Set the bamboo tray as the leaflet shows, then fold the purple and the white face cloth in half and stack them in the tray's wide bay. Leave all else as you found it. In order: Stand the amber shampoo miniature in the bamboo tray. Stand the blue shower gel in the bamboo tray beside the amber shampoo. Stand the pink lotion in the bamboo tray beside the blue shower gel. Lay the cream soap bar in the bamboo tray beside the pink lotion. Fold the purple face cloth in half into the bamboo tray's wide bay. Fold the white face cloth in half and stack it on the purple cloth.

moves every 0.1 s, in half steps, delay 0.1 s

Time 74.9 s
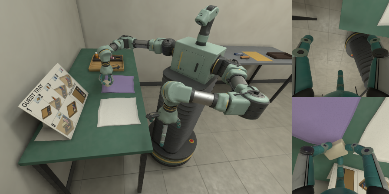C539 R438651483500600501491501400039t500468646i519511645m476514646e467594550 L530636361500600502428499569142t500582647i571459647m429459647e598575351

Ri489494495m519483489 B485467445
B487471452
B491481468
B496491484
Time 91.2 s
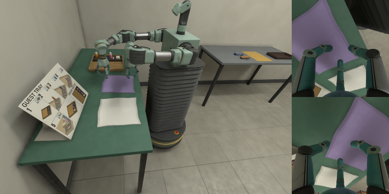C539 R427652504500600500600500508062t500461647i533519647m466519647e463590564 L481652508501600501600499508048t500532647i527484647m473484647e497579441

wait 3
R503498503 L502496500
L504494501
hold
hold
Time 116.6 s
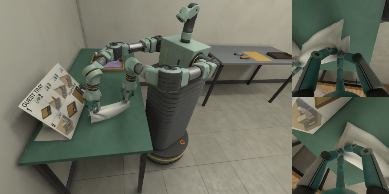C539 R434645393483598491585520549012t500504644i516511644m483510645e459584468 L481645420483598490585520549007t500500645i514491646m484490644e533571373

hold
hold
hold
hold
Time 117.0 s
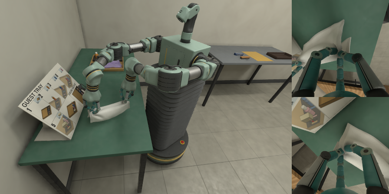C539 R434646393482598490584521550012t500504644i516511644m483510645e459585468 L481645420482598489584521550007t500500645i514491646m484490644e533571373

hold
hold
hold
R502496502
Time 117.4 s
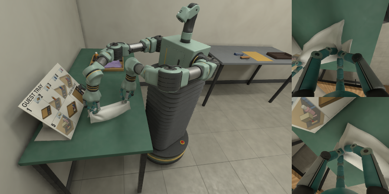C539 R434646393482598490584521549012t500504644i516511644m483510645e459585468 L481645420482598489584521550007t500500645i514491646m484490644e533571373

hold
hold
B499497499
B494488493
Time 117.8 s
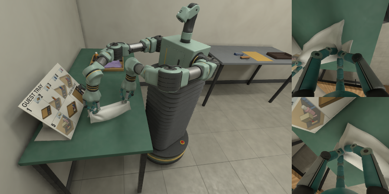C539 R434645393482598490584521549012t500504644i516511644m483510645e459584469 L481645420482598490584520549007t500500645i514491646m484490644e533571373

L501498504 B487474486
B481462479
B478455476
B478455476
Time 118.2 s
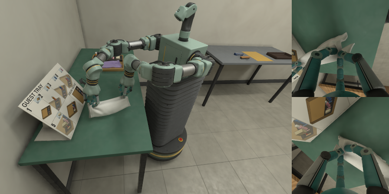C539 R426645416481598491587521545012t500504644i516511644m483510645e455584491 L475645441482598491587521545007t500500645i514491646m484490644e524571392

B482462480
B488475486
B495488493
B496488494
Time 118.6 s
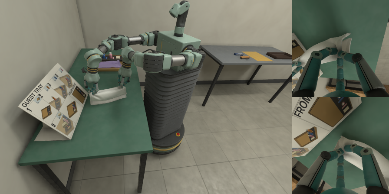C539 R421645437481598491589521541012t500504644i516511644m483510645e454585507 L470645460482598491589521541007t500500645i514491646m484490644e518571405

B493476488
B488461481
R493492529496500499500 B485452476
B484451476
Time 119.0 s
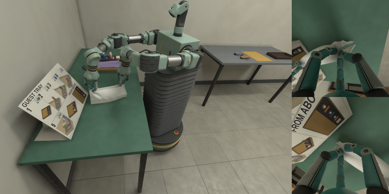C539 R414646456481598493591521537012t500504644i516511644m483510645e449584529 L464646477481598493591520537007t500500645i514491646m484490644e508571424

B486458479
B491472486
R511500478 B496488494
L507500479 B497490495
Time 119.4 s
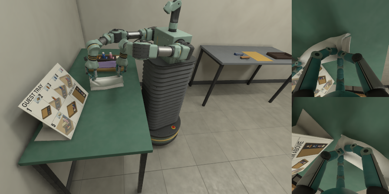C539 R409645478481598493592521533012t500504644i516511644m484510645e448585545 L460645497481598492592521533007t500500645i513491646m484490644e503571438

B495478489
B491462482
Ri489492494 B488452477
B487449476
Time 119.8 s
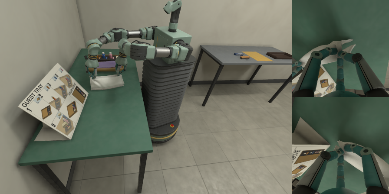C539 R403646497480598495594520529012t500504644i516511644m484511645e445585566 L455646513480598494594520529007t500500645i513491646m484491644e494571456

B489456479
B493469485
B497486493
B498490495
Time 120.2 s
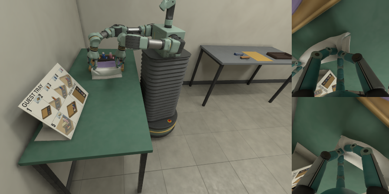C539 R398645520480598494595521524012t500504644i516511644m484511645e444585583 L451645534480598494595521524007t500500645i513491646m484491644e488571471

B498481491
B497465484
B496454478
B495449476
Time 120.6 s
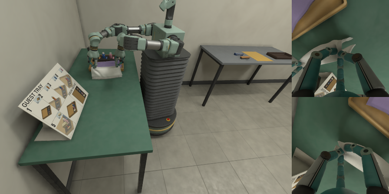C539 R393646536480598497596521521012t500504644i516511644m484511645e441585602 L447646548480598496596520520007t500500645i513491646m484491644e480571488

B495452478
B496463483
B498479490
hold
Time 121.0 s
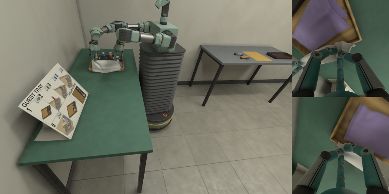C539 R388645564480598496597520515012t500504644i516511644m484511645e439585622 L442645572480598496597521515007t500500645i513491646m484491644e473571506

hold
hold
hold
hold
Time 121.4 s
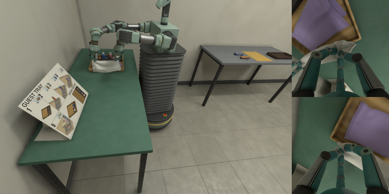C539 R388646560480598498597521516012t500504644i516511644m484511645e439585622 L442646569480598497597520515007t500500645i513491646m484491644e473571507

hold
hold
hold
hold
